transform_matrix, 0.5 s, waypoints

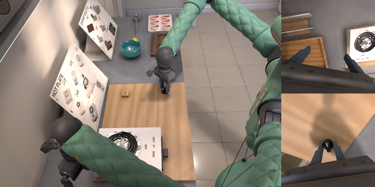R 613 -14 38, 0 0 -100, 88 -48 0, 34. L 608 706 287, 0 0 -100, 0 -100 0, 110. Camera 210 1043 1053, 34 -65 -68, -91 -40 -7
right matrix: 0.479 0.878 0.001 0.613 0.878 -0.479 0.003 -0.014 0.003 -0.001 -1.000 0.038; gripper: 0.034
left matrix: 1.000 0.000 0.004 0.608 0.000 -1.000 0.002 0.706 0.004 -0.002 -1.000 0.287; gripper: 0.110

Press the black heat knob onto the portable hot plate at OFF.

right matrix: 0.475 0.880 0.001 0.613 0.880 -0.475 0.002 -0.014 0.002 0.000 -1.000 0.038; gripper: 0.000
left matrix: 1.000 0.000 -0.001 0.608 0.000 -1.000 -0.001 0.706 -0.001 0.001 -1.000 0.286
